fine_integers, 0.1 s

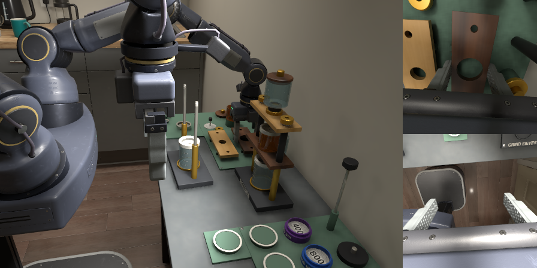R 303 -321 272, 0 0 -100, 0 -100 0, 110. L 637 115 22, 0 0 -100, 100 -5 0, 57. Base. Camera 276 -710 503, 22 86 -47, 97 -22 4
30302,-32130,27176,31414,2,-34,11000,63661,11509,2209,-22782,-21631,24,5680,0,0,0

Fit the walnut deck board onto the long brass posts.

30295,-32131,27177,31407,2,-18,11000,63659,11551,3422,-22787,-21638,17,4722,14,-10,4
